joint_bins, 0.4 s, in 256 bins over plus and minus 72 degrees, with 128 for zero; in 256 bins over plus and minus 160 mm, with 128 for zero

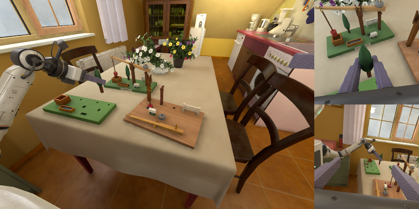R joints 48 35 2 113 -58 83 -21, 375 -113 356, -1 100 -7, 100 1 -1, 128. L joints 13 61 24 103 -111 78 -4, 538 511 157, 79 -8 -61, -11 -99 0, 29. Torso joints 195. Base. Camera 150 35 419, 73 32 -60, 40 -92 0

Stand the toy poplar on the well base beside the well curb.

128 128 128 128 128 128 128 255 121 127 144 102 136 125 98 38 128 128 128 128
